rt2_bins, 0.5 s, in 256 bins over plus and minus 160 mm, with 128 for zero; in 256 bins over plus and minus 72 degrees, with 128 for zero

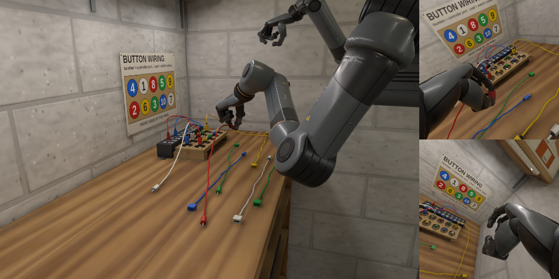R 511 -345 1268, 27 0 -96, 96 1 27, 8, tips 17 29 108, 25 64 109, 6 44 75, -13 40 67. L 518 -30 1004, 7 -29 -96, -99 6 -9, 3, tips 14 -33 123, 25 -61 125, 6 -45 63, -14 -43 56. Base. Camera 73 851 1226, 50 -82 -27, -86 -52 -2

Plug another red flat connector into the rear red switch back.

0 128 128 128 128 128 128 232 128 128 128 128 128 128 128 128 128 128 128 128 168 89 125 171 120 90 255 129 120 125 127 135 125 128 128 128 128 128 128 128 128 128
